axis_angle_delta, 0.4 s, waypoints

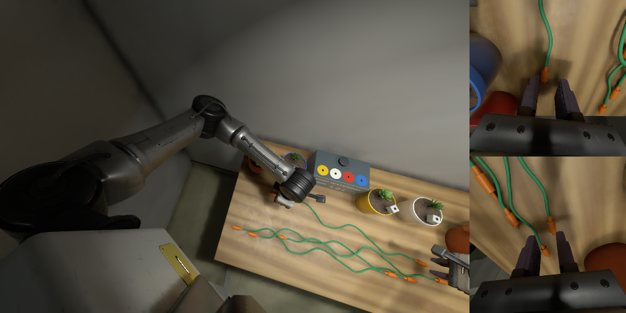R 570 -513 75, 0 0 -100, 95 31 0, 27. L 395 -10 74, 0 0 -100, -95 -32 0, 26. Head 45 69. Camera 199 40 730, 26 26 -93, 71 -71 0

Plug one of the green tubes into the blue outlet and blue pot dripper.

right position: 0.4 0.9 -6.5; rotation: 0.00 0.02 1.00 1.4
left position: 0.1 0.7 -6.4; rotation: 0.47 0.48 0.74 0.6
